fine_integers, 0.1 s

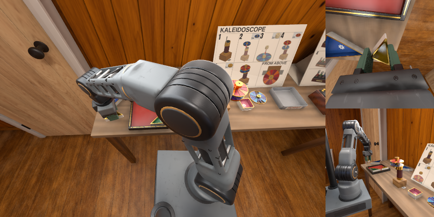R 297 388 79, 0 0 -100, -94 -33 0, 37. Base. Head 1 57. Camera 10 168 568, 54 1 -84, 2 -100 0
29727,38842,7857,-25612,18186,-84,3734,0,0,0,204,9970

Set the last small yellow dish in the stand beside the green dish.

30945,33720,8570,-24750,19363,-87,10,6,0,2,207,9965
